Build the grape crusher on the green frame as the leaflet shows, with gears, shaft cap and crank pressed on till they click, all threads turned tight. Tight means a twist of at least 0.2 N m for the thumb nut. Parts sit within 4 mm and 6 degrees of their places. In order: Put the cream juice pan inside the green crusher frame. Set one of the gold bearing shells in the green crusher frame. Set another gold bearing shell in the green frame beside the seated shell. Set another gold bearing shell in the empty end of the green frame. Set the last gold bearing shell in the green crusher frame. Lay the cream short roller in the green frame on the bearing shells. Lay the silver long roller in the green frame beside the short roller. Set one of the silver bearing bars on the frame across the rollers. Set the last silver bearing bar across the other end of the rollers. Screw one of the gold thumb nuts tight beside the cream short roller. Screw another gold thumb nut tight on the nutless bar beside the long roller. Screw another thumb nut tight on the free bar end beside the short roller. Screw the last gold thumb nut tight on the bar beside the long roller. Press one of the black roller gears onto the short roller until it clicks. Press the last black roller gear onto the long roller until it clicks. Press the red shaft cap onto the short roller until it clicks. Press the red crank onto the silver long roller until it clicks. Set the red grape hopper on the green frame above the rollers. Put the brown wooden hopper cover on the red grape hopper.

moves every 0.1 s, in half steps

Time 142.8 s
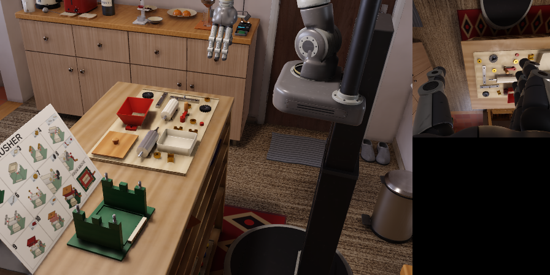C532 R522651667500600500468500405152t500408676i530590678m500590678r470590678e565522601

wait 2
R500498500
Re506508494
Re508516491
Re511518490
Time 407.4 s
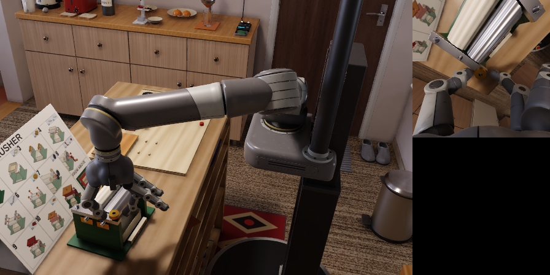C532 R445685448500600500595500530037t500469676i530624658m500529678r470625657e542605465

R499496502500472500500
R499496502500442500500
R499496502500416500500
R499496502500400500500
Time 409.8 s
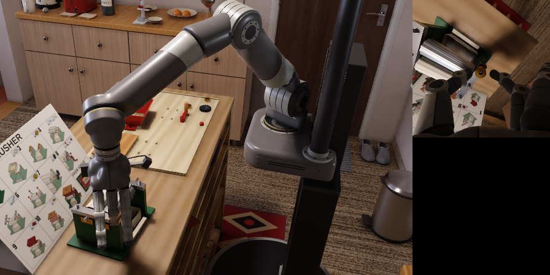C532 R445684447500600500532500405037t500469676i530623658m500529678r470625657e519577501

R500504500501410498500e486502512
R500508500500428500500
R502506501500456500500
hold
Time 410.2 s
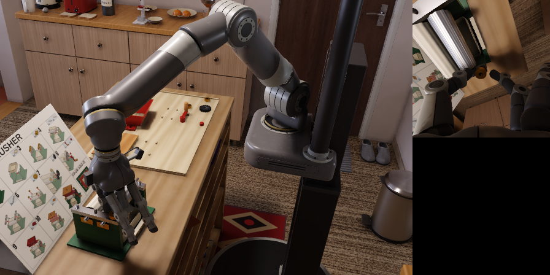C532 R445685448500600500570500429037t500469675i530623658m500529678r470625657e517578504

R500502500500498500500
Rt500500501
R500502500
hold
Rt500502500i500501499m500497500
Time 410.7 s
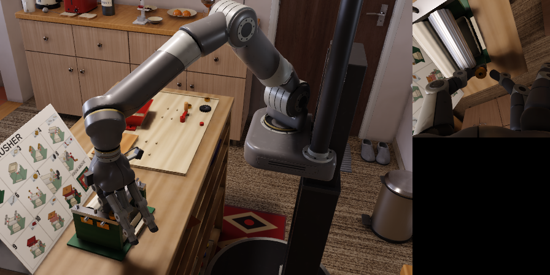C532 R445685447500600501571501430036t500469676i530623658m500529678r470625657e517577504

Rt500505500m500495500
Rm500495500
Rt500505500m500495500
Rt500505500i500502498m500495500
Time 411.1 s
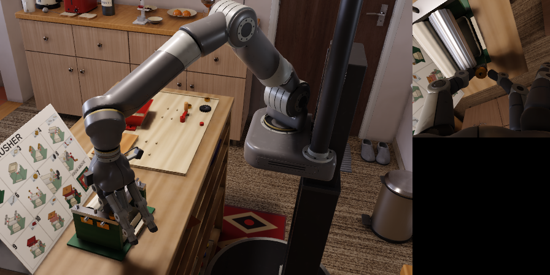C532 R445685448499600501571501430027t500473676i530623659m500524678r470625657e517577504

Rt500505500m500495500
Rt500501500m500499500
Rt500506498i500501499m500491497r500498502
Rt500513495i500498502m500480492r500493506
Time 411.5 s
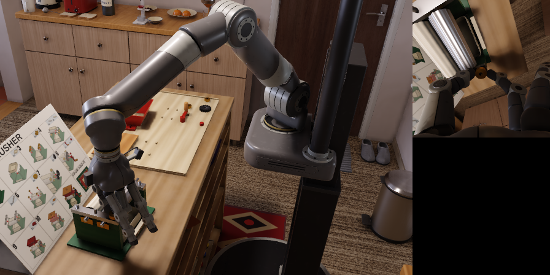C532 R445685447500600500571501430023t500475676i530621660m500521678r470624658e517578504

Rt500519492i500494505m500471487r500493506
Ri500492506m500473488r500492506
Rt500519493i500492506m500472488r500492506
Ri500494504r500492506
